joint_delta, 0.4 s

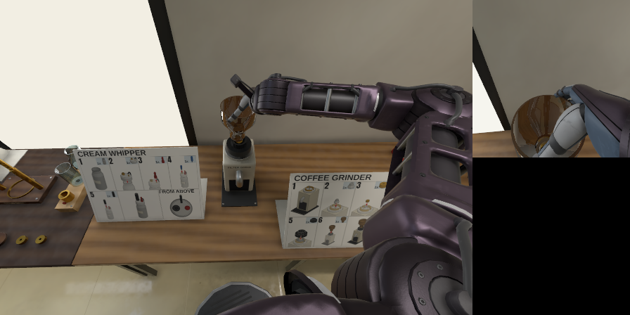R joints 89 63 -93 119 39 -66 127, 558 -214 399, 44 43 -79, 70 -71 0, 81, tips 15 -19 98, 18 97 99, 4 97 101, -10 94 101, -24 89 85. Torso joints 782. Base. Head -22 51. Camera 122 -31 757, 58 -23 -78, -37 -93 0

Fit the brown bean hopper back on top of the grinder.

R491506498495492512498500t496506502i499483505m502491502r501491502l500500500 B500500500
